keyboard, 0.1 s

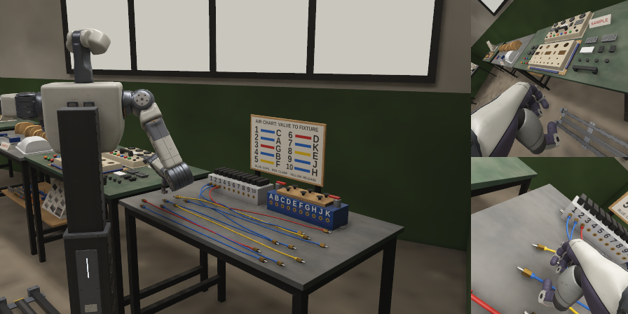R -332 675 2108, -8 99 7, 64 0 76, 15, tips 17 26 106, 17 69 107, 6 43 74, -10 40 66, -21 39 59. L -925 411 2175, 0 100 0, 15 0 -99, 15, tips 17 -25 106, 17 -68 107, 6 -44 74, -10 -40 66, -21 -39 60. Base. Camera 728, 0 22 97, 100 0 0

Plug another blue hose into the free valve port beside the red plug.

R> a6 f12 w4
